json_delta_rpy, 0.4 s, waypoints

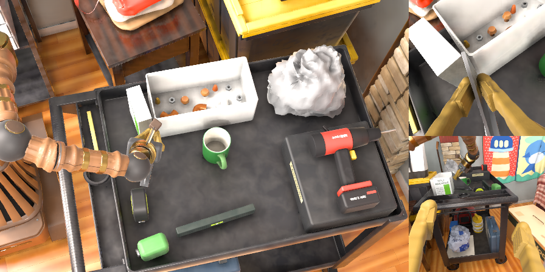R 337 -95 984, 19 98 -6, 92 -20 -32, 100. L 311 577 907, -63 35 -69, 49 87 0, 3. Camera 959 453 2438, -36 16 -92, 32 95 4

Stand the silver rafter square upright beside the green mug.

{"right": {"position": {"x": -0.2, "y": -0.1, "z": 0.1}}, "left": {"position": {"x": 10.4, "y": 43.5, "z": 77.8}, "rotation": {"roll": -0.2, "pitch": 0.0, "yaw": -14.2}, "grip": 0.00}}
